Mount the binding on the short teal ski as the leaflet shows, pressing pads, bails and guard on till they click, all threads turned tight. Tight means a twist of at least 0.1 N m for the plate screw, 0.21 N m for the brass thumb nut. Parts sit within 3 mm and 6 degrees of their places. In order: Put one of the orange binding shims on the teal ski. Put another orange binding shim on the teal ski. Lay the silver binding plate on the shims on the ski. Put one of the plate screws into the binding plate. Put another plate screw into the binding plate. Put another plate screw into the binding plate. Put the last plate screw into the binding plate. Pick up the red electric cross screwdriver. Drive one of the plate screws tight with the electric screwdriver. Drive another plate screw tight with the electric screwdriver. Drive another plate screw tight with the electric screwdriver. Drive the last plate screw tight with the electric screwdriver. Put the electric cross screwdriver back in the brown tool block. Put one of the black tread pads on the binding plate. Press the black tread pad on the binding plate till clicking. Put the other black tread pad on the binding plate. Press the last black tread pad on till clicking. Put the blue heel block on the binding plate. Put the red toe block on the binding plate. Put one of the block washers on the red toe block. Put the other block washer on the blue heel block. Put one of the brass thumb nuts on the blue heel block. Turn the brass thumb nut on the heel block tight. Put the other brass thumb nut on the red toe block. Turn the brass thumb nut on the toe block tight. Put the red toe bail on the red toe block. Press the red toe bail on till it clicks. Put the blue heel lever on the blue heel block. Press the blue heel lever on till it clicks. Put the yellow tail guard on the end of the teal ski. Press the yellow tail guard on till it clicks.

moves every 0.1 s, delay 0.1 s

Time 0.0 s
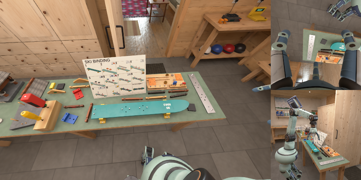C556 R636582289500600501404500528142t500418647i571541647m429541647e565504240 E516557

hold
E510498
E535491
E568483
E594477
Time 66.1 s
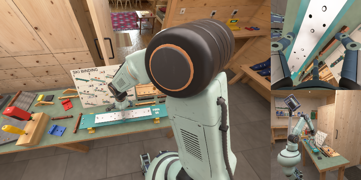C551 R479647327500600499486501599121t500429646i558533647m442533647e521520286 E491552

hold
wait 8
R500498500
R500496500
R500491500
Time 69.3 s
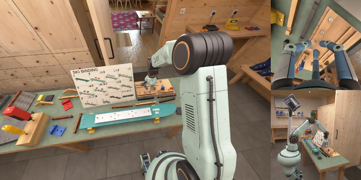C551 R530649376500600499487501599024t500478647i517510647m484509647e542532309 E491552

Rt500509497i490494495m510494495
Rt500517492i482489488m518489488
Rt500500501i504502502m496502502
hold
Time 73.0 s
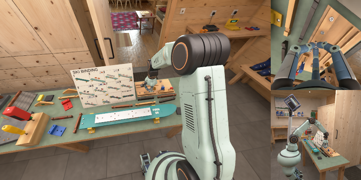C551 R529649375500600500488500599007t500489646i510505647m490505647e541531309 E491552

R480481476499508500500
R474489467499511500500
R470493462500512500500
R468495461500513500500
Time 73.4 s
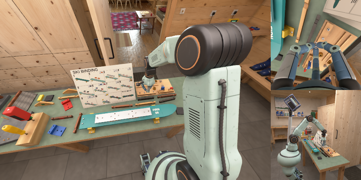C551 R522641366500600500499500600007t500489646i510505647m490505647e539524300 E491552

R468495461500513500500
R468495460499513500500
R468495460499513500500
R469496462499512501500
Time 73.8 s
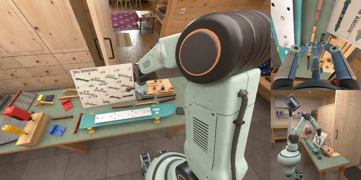C551 R508638348500600500518500598007t500489646i510505647m490505647e535518290 E491552

R471497464500512501500m506496497
R478498472500510500500
R485499482499506500500
R492500491499503501500
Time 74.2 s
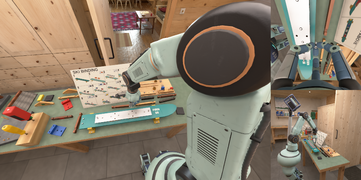C551 R496637334500600500535499594007t500489646i510505647m490505647e532514282 E491552

R497501497
hold
R500501500
hold
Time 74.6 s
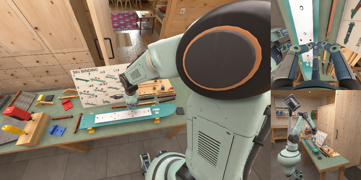C551 R493637331500600500537500593007t500489646i510505647m490505647e532514281 E491552

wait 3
R501501499
R501502497
R501504494
R502506491
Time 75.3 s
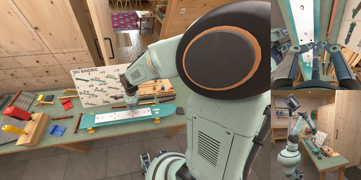C551 R494638330500600500537501593007t500489646i510505647m490505647e532514281 E491552

R502508490500500499500
R502508491
R501505495
R501502498
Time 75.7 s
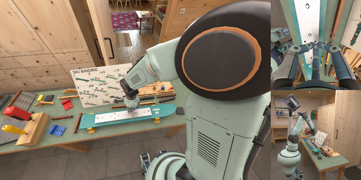C551 R495641326500600500537500593007t500489646i510505647m490505647e531514281 E491552

R500501499
hold
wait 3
R501501500
R500502500
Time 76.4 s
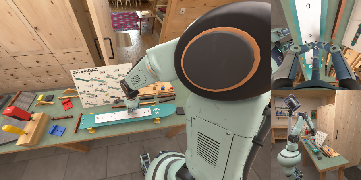C551 R495641326500600500537500593007t500489646i510505647m490505647e531514281 E491552

R500502500
R500502500
hold
R500502500
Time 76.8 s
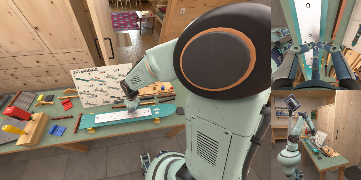C551 R495642326501600499537500593007t500489646i510505647m490505647e531514282 E491552

R500504500500500501500
R500506500
R500506500
R500505500
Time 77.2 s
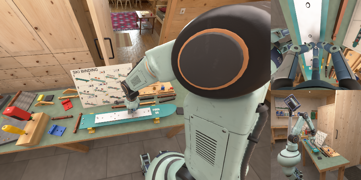C551 R495644326500600499537501593007t500489646i510505647m490505647e530515282 E491552

R500505500
R500504500
hold
R500500500
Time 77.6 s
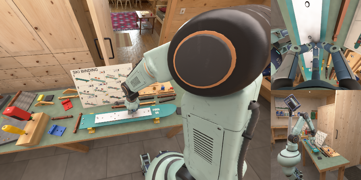C551 R495646326500600499537501593007t500489646i510505647m490505647e530516284 E491552

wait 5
Ri494496497m506498497
R500499500t500502500i497498499m503499499
Rt500499500i501500500m499500500
Rt500497500i502502500m497501500
